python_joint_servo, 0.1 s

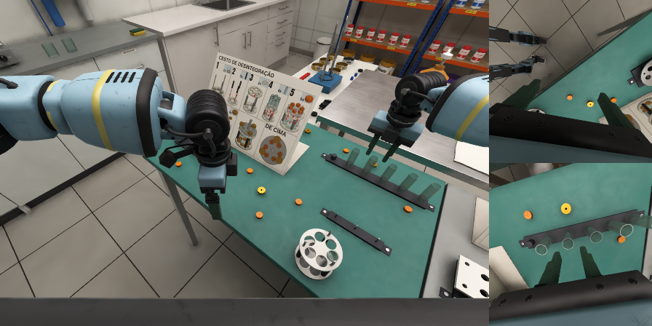R joints 98 45 -93 63 -90 84 -122, 576 -400 113, -1 0 -100, -65 -76 0, 36. L joints 110 23 -102 106 -86 79 -9, 411 59 150, 0 -1 -100, 100 -1 0, 110. Torso joints 496. Base. Head 0 47. Camera 122 0 560, 68 0 -73, 0 -100 0
right.servo_j([1.715, 0.789, -1.615, 1.104, -1.570, 1.462, -2.123])
right.gripper.move(0.036)
left.servo_j([1.922, 0.405, -1.782, 1.854, -1.503, 1.376, -0.150])
left.gripper.move(0.110)
torso.move(0.496)
base.move(0.000, 0.000, 0.000)
head.move(0.001, 0.821)

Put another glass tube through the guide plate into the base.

right.servo_j([1.709, 0.764, -1.615, 1.048, -1.575, 1.453, -2.154])
